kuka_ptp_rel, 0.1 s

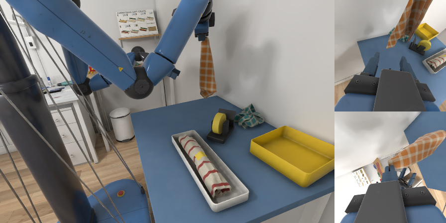R joints -9 31 110 44 -100 58, 598 20 367, 35 74 -57, -24 -52 -82, 2. L joints 6 -11 129 33 -68 -34, 511 144 199, 74 -44 -50, -51 -86 0, 60. Torso joints 675. Base. Camera 275 -688 397, 18 89 -42, 97 -24 -10

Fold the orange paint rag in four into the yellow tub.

R: GRIP(0.0)
